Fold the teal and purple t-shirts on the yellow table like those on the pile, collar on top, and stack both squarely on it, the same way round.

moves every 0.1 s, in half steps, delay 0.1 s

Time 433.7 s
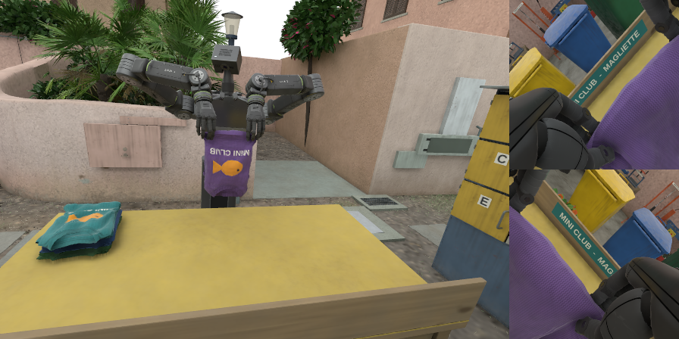C520 R464548459500600500538500408002t515531603i518546606m506544605r489539603l477540592e377501502 L500547467500600500495500600002t518468604i521452606m504454606r489460602l477459592e557500532

B499442500
R511504506499500502500 L511506506499500502500 B500431500
L519504508 B499429500
B499430500
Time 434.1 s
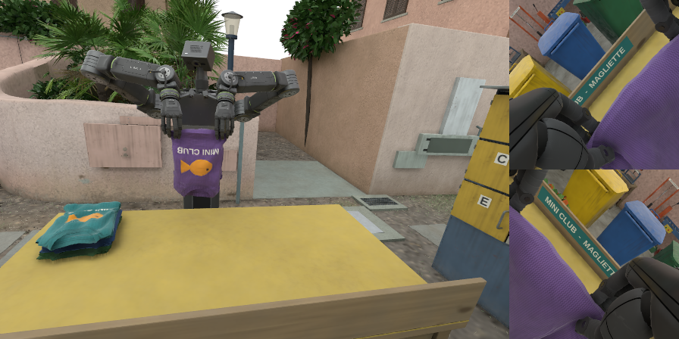C520 R434547453501600500538500408002t515531603i518546606m506544605r489539603l477540592e352499494 L469547460501600500495500600002t518468604i521452606m504454606r489460602l477459592e531502529

B499430500
B499429500
B498429499
B499430499
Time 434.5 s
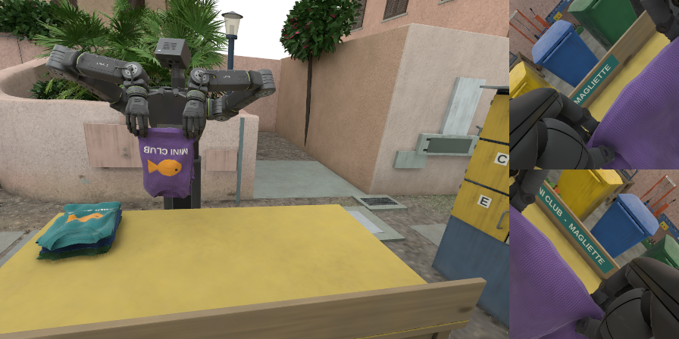C520 R411547448500600500538500408002t515531603i518546606m506544605r489539603l477540592e331499489 L446548455500600500495500600002t518468604i521452606m504454606r489460602l477459592e510502525

B499432500
B499435500
B499440500
B499447500
